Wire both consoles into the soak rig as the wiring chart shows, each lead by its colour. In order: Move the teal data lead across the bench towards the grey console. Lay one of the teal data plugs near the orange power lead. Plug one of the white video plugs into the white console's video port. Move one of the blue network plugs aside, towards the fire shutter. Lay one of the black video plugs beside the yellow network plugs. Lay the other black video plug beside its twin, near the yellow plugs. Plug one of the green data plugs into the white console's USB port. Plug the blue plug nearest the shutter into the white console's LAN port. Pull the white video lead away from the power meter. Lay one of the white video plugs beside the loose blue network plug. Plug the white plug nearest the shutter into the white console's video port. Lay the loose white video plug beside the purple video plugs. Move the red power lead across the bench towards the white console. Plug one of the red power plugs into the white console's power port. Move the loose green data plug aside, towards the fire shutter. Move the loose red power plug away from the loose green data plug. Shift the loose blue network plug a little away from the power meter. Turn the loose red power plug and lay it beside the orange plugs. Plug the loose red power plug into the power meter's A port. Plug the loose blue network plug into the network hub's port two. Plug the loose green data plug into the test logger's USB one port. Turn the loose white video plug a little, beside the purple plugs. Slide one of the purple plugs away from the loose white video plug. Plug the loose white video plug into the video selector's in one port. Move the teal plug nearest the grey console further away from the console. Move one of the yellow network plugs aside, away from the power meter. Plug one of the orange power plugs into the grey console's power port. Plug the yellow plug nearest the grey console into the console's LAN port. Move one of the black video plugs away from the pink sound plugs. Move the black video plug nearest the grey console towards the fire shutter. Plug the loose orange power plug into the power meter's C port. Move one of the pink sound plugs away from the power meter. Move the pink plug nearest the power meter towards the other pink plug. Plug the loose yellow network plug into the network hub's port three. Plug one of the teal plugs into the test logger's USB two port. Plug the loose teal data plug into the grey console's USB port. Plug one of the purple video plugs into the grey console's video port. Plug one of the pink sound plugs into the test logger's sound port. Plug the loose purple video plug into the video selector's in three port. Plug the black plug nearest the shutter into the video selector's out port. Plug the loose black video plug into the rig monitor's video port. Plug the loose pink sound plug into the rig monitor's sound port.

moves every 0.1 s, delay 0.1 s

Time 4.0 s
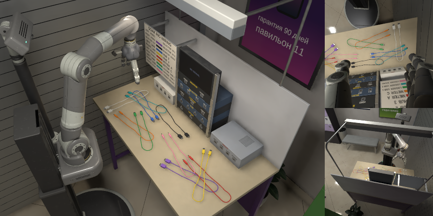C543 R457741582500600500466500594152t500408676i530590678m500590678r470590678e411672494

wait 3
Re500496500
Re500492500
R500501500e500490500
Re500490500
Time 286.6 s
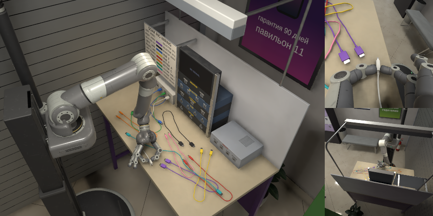C543 R480830492516569430407486465007t500483658i530594676m500513660r470608670e477687515

Rt500496499m500503499
Rt500493500i500506498m500507499r500503498
Rt500494500i500518491m500508500r500508494
Rt500497500i500520489r500507495
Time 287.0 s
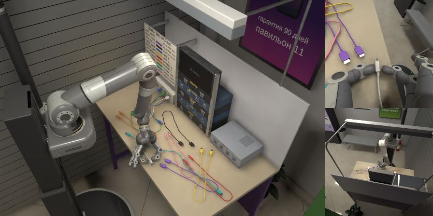C543 R480830492516569430407486465017t500477658i530598675m500518659r470610669e478687515

Rt500499500i500517489
Ri500513490r500505496
Ri500509492r500505496
Ri500506495r500505496
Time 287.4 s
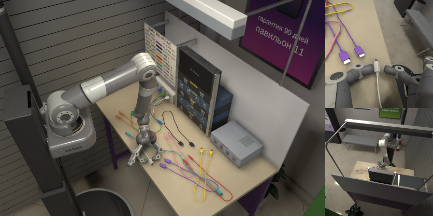C543 R480830492516569430407486465024t500475657i530620661m500522660r470615665e477687515

R500498500r500505496
R500495500i500502499r500505496
R500491500r500505495
R500485500r500505496
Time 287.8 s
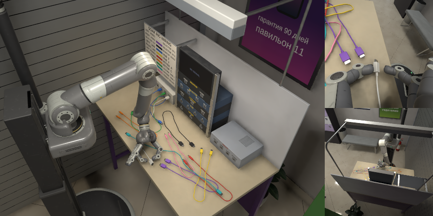C543 R480828492516569430407486465024t500475658i530625657m500522660r470621661e477686515

R500484500i500501499r500505496
R500491499
Rr500501499
R500500500r500501499
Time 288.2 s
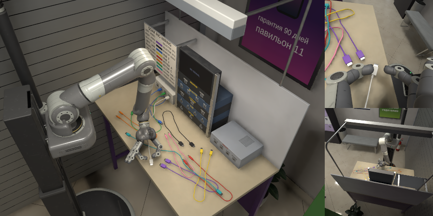C543 R480823492516569430407486465024t500475658i530623658m500523660r470624658e476681514

hold
hold
R504489500t500502500m500498500e500491492
R510479501502500501500t500501500i500501499r500501499
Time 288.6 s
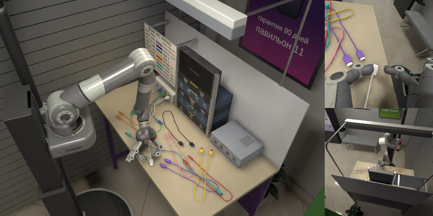C543 R480823492516569429407486465024t500475658i530623658m500522660r470623658e476681514

R522478502506498503500t500503499i500499501m500495498r500499501
R533483503510496504500t500500501i500501499m500499500r500501498
R543490504512496504500t500502499i500500499m500497499r500500499e505482457
R547496504512496505500t500502500i500502498m500499501r500503497e507491456
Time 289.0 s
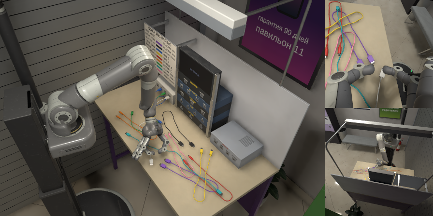C543 R492814494515577438409486460019t500477658i530622659m500519659r470621660e476670503

R547498504513496505500t500501500m500498500r500504497e507497455
R547498505514495506500t500503499i500501499m500495498r500502498
R547498505514495506500t500501500i500504496m500499500r500504497
R548499504514495506500t500503499i500502498m500496499r500499500
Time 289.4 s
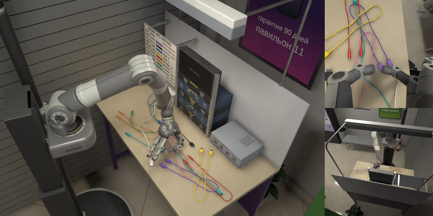C543 R513813496511589455414486452013t500479657i530620661m500516658r470622660e479669483

R548501505514496506500t500500501i500505496m500503502r500502498e508518460
R546504505512496505500t500500501r500502498e509525466
R538515503510497504500
R527525503507498503500i500504496
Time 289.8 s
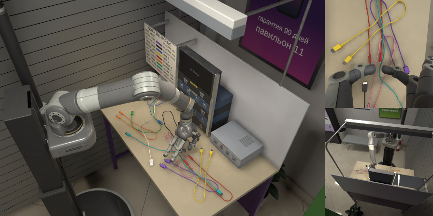C543 R533815499505596472418488444015t500480658i530622660m500518660r470621660e482676468

R515527503504498501500i500503497r500504496
R505523502i500503497
R500514501i500504496r500504496
Rr500503497
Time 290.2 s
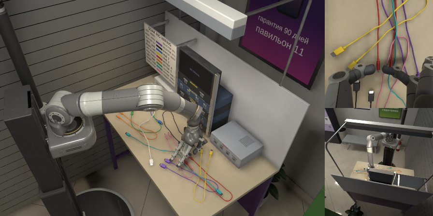C543 R539825499503597477419489442015t500479658i530622659m500518660r470622660e486689465

hold
hold
R498504500500499499500
R496510500500498499500r500503497
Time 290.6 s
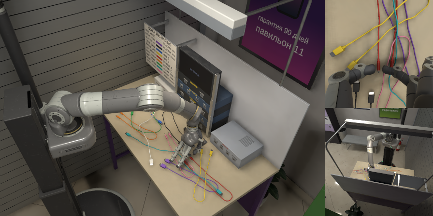C543 R539826499504597477419490442015t500479658i530622659m500518660r470621660e486689466

R497514500
R499515500
R500512500r500503497
R500507501
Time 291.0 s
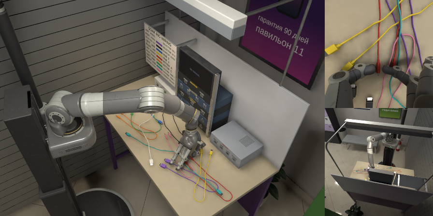C543 R538832499505597477420490441016t500479658i530622659m500518660r470620661e487692466

Rr500503497
Rr500503497
Rr500503497
Rr500503497
Rt500504500i500503497m500496500r500508493
Rm500495500
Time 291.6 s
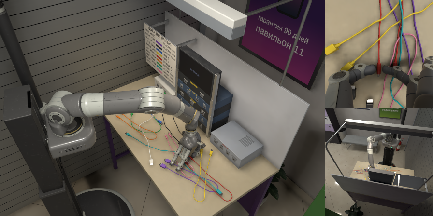C543 R538833499505597477420490441015t500480658i530622659m500518660r470616664e487694467

Rt500504500m500495500
R500501500t500503501i500503497m500495500
Rt500503501m500495500r500503497
Rt500498500m500499499
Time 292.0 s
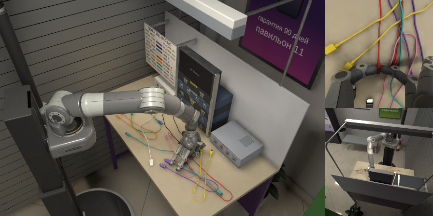C543 R538833500505597477420490441006t500484657i530621660m500513660r470622659e487694467

Rt500500499i500503497m500497498r500501499
Rt500501499i500499500m500495497r500498501
Ri500497503r500496503
Rt500502499i500496503r500496503
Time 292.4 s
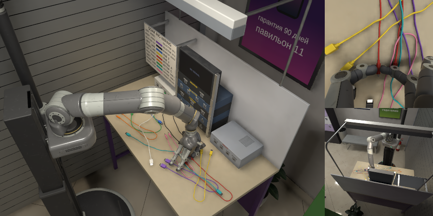C543 R538833500505597477420490441004t500484657i530619662m500512660r470620661e487694467

Rt500503499i500498502r500498501
Ri500496503m500495498r500499501
Ri500493505r500498501
Rr500497502
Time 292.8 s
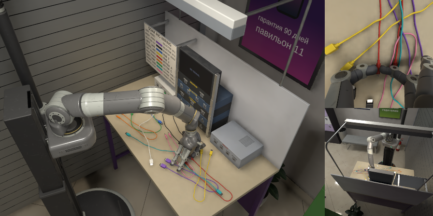C543 R538833500505597477420490441004t500484657i530614666m500511660r470612667e487694467

R499494502t500505498m500492496r500498501
R497484505m500491496r500496503
R491479516t500506497i500498501m500490495r500496503
R484483529t500504498i500497501m500493497r500496503e498487513
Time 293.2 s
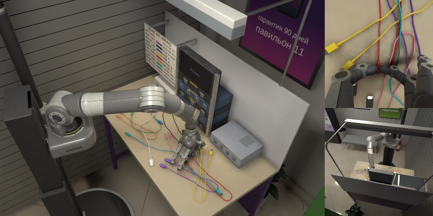C543 R537830501505597477420490441003t500485658i530609670m500511660r470610669e487691467

R479489537i500497502m500494497r500499500
R478494539t500503498i500496502m500495497r500502499
R477495541500499500500t500504498i500495503m500494496r500502498
R476496541t500505498i500497502m500492496r500503498
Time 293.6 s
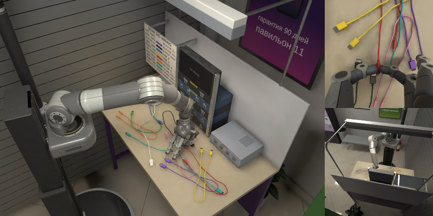C543 R529824515505597477420490441003t500484658i530605672m500511660r470605672e486686475

R477496541500499501500t500505497i500497502m500491495
R477496541500498501500i500498501m500492496e497499525
R477496540500498500500t500504498i500499500m500494497e497501525
R476495540500497500500t500503498i500501499m500495497
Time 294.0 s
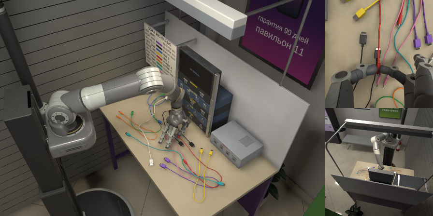C543 R519822534505597478422490439003t500484658i530601674m500511660r470605672e484684488

R476495540500497500500i500500499r500504497
R476494540500497500500i500499500
R476494540500497500500i500497501
R476493540500496500500
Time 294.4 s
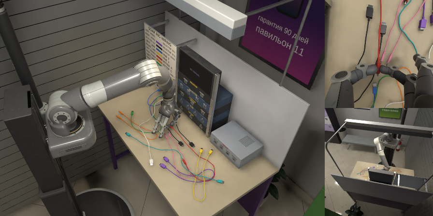C543 R508820552506597478424490436003t500484658i530600674m500511660r470604673e482684500

R476493539500496500500e492503525
R476492539500496500500
R476492539500496500500
R475491540500496500500
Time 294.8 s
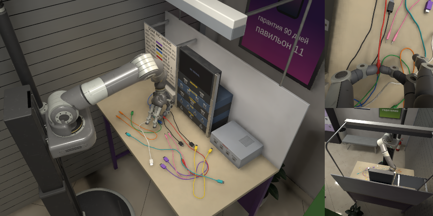C543 R498817569508597478428490431003t500484658i530598675m500511660r470604673e478684512

R475491539500496500500
R476491538500496500500
R475490538501496500500e488505523
R475489538501496500500
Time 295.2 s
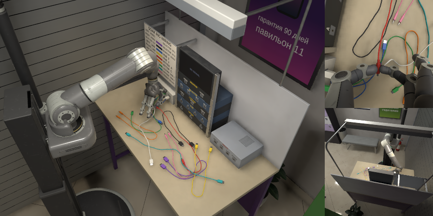C543 R487813587509597478432490427003t500484658i530598675m500511660r470604673e472685525

R476489538500496500500
R475488538500496500500
R475488538500496500500
R475487537500496500500
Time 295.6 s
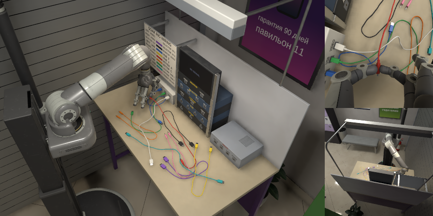C543 R476808604510597479437490423003t500484658i530598675m500511660r470604673e465687536

R475487537501497500500
R475487538501497500500
R476487536500496500500
R477488534500496499500
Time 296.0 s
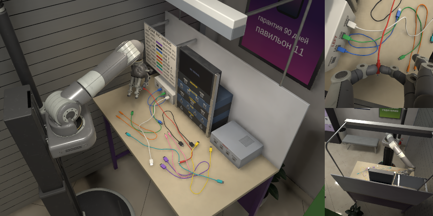C543 R465802621511597480441490420003t500484658i530598675m500511660r470604673e455690547

R480489529501497499500
R483491523501498500500e486513514
R490494514e493511508
R497498505t500504498m500494497e497504504
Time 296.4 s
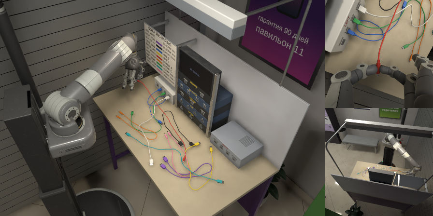C543 R455797634512597480445490417003t500484658i530598675m500511660r470604673e446695555

R500499501t500503498m500495497r500506496e499500502
Re501500500
hold
hold
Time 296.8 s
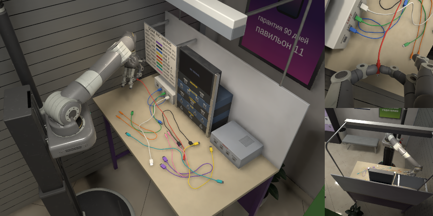C543 R455797636512597481445490417003t500484658i530598675m500511660r470605672e445696556

hold
hold
hold
hold
R499494503501501503500e504503498
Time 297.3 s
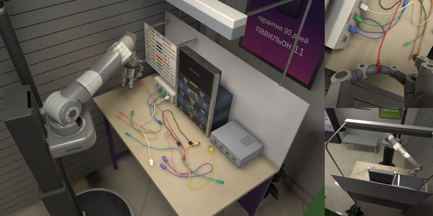C543 R455797635512597481445490417003t500484658i530598675m500511660r470606672e445696556

R498487506503502507500e511504493
R498481509506504509500e516502489
R497476512508506511500t500504498e517502489
R496473514509507513500e517502488
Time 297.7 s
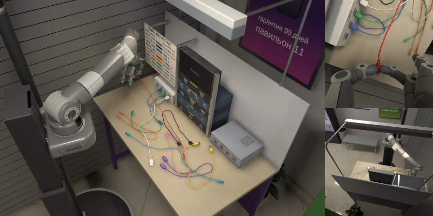C543 R454792638503599485443490418003t500484658i530598675m500511660r470606672e449697553

R496473515509507513500e517505486
R496472514510507512500i500499501m500494497r500503498e518504486
R495471515510506512500t500505497i500498501m500493496e515502486
R495471515511506512500m500491495e516505487
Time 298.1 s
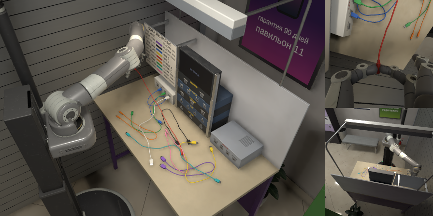C543 R451780645484599500437490423003t500484658i530598675m500511660r470606672e457699547

R495472516511507512500t500503498i500498501m500495497r500502499
R496473515510506511500t500504498r500502498
R496474513510505510500m500493496e512507490
R496479511508504508500i500499500m500494497r500500499e510510490
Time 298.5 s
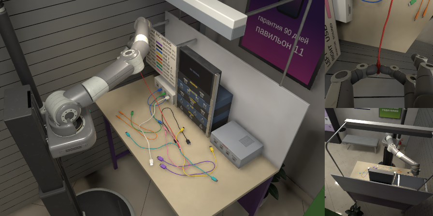C543 R449767652468593517431490428003t500484658i530596676m500511660r470607671e462699542

R498485507506503505500r500495503e508506491
R498491504504502503500m500495498r500493504e505500496
Ri500502499e502499498
R500500500t500503498m500495497
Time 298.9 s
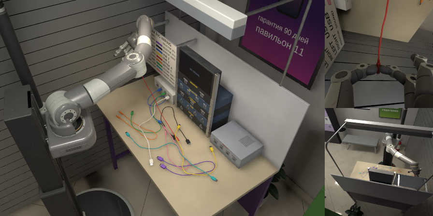C543 R448760656462588527429490431003t500485658i530594676m500511660r470603673e465701539

Ri500503499
hold
hold
hold
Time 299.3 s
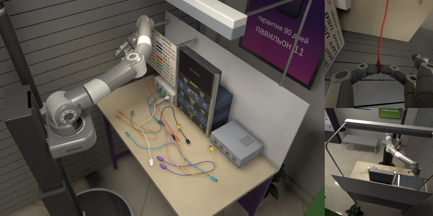C543 R448760656461588528429491431003t500484658i530598675m500511660r470600674e465701539

R500491500501501501500
R500481501
R501471501502501501500
R501467502503501502500e501490498
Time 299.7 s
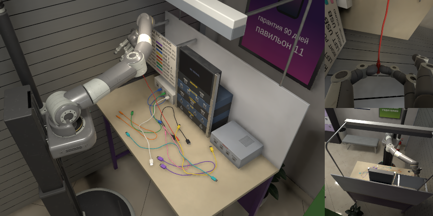C543 R448754657461587529428491431003t500484658i530598675m500511660r470600674e466700538

R502464502502502502500e500496499
R503464501502502502500e499494502
R503464502502501502500t500504497r500499500e497493500
R502464502502501502500t500503498i500499500r500498501e496495502
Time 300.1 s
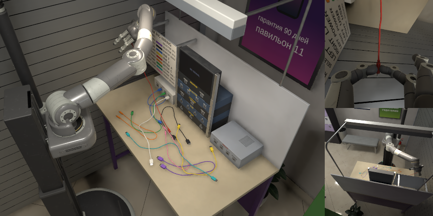C543 R449738658459585534426491433003t500484658i530598675m500511660r470600674e466696537

R502466501502501502500t500504497r500498501e496493503
R502469501i500498501m500493496r500497501e493488504
R502473501501501501500t500504498m500494497e494492504
R501480501m500495498e495499505
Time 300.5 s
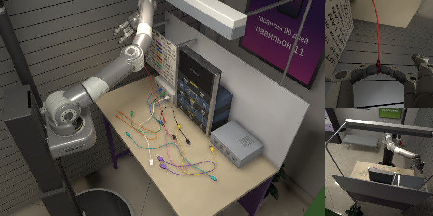C543 R450723658457583536426491434003t500484658i530596675m500511660r470597675e463692539

R501490501i500501500
Rr500501500
Rt500503498i500501499m500495497
hold
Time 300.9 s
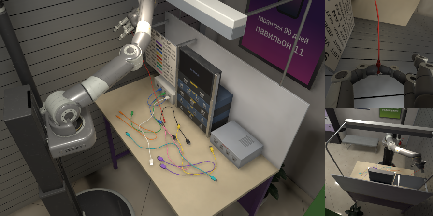C543 R450720659457582537426491434003t500485658i530597676m500511661r470597675e462691540

R500500499
hold
hold
hold
R499491499504500502500
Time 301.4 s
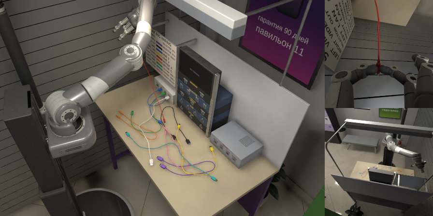C543 R450720659457582537425491434003t500485658i530597675m500511660r470597676e462691540

R497482499508500505500
R495475498511500508500
R493470499513500511500
R493467500514500512500
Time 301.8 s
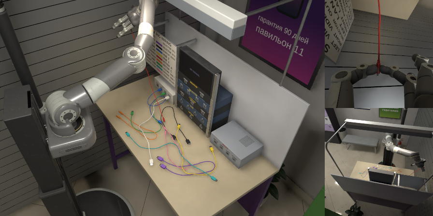C543 R448713658452575545426493433003t500485658i530597675m500511660r470597676e467693535

R492465499515500512500t500505497i500499501m500493496r500499500e515519485
R492465499515500512500m500492496r500498500e513520486
R492465499515500511500t500506496i500498501m500491495e511518488
R492464498514500511500t500507496m500490495r500499500
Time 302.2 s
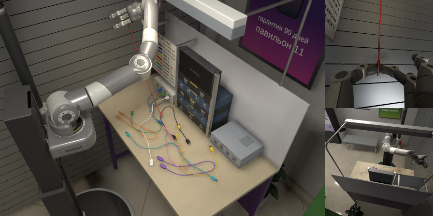C543 R444697659441554559427495432003t500485658i530597675m500511660r470596676e473699528

R491465498514499511500m500489494
R492467498513499511500
R493470499512500510500
R493474499510500508500
